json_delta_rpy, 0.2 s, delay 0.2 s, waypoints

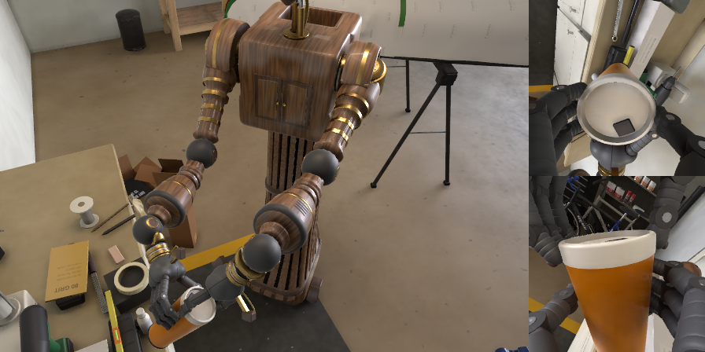R 798 2 279, 59 75 -30, 76 -38 53, 71, tips 0 -48 144, 23 42 146, 0 41 147, -23 40 147. L 784 40 320, 28 -54 -79, 76 -38 53, 79, tips 0 48 144, 23 -41 146, 0 -48 146, -23 -43 146. Camera 1135 326 1165, -66 -25 -70, -36 93 1

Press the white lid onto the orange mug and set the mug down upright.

{"right": {"position": {"x": 0.0, "y": -0.4, "z": -1.6}, "rotation": {"roll": 0.3, "pitch": -0.2, "yaw": -0.6}, "grip": 0.44, "thumb": {"thumb_x": 0.0, "thumb_y": 51.9, "thumb_z": -16.6}, "index": {"index_x": 0.0, "index_y": -28.3, "index_z": -5.6}, "middle": {"middle_x": 0.0, "middle_y": -30.7, "middle_z": -7.2}, "ring": {"ring_x": 0.0, "ring_y": -29.3, "ring_z": -6.5}}, "left": {"position": {"x": -0.8, "y": 1.2, "z": -0.5}, "rotation": {"roll": -0.6, "pitch": 0.4, "yaw": -0.2}, "grip": 0.50, "thumb": {"thumb_x": 0.0, "thumb_y": -51.8, "thumb_z": -16.3}, "index": {"index_x": 0.0, "index_y": 29.8, "index_z": -7.0}, "middle": {"middle_x": 0.0, "middle_y": 31.1, "middle_z": -3.8}, "ring": {"ring_x": 0.0, "ring_y": 29.6, "ring_z": -5.3}}}
